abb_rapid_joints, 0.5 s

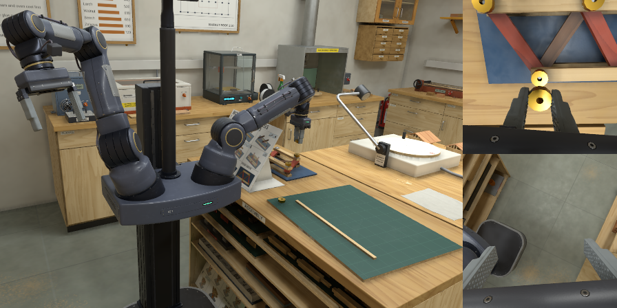R joints 25 -25 -7 95 2 89 -66, 258 -388 440, 35 20 -91, 50 -86 0, 110. L joints 81 43 -63 64 52 78 129, -113 716 149, 0 0 -100, -99 11 0, 27. Torso joints 587. Base. Camera 1202 -488 675, -80 50 -33, 51 86 4
T_ROB_R: MoveAbsJ [25.3,-25.2,-7.2,94.6,1.9,89.1,-66.1], vmax, fine, tool0;
T_ROB_R: g_MoveTo 110.0;
T_ROB_L: MoveAbsJ [80.5,43.3,-62.6,64.3,51.8,77.7,128.8], vmax, fine, tool0;
T_ROB_L: g_MoveTo 27.0;
Set_torso [587.4];
Set_base [0.0,0.0,0.0];

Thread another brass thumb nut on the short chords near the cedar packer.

T_ROB_R: MoveAbsJ [25.3,-24.9,-7.1,94.5,1.9,88.9,-65.9], vmax, fine, tool0;
T_ROB_L: MoveAbsJ [80.2,43.1,-62.7,64.7,51.8,77.5,129.0], vmax, fine, tool0;
T_ROB_L: g_MoveTo 17.0;
Set_base [-122.3,-0.7,-0.1];
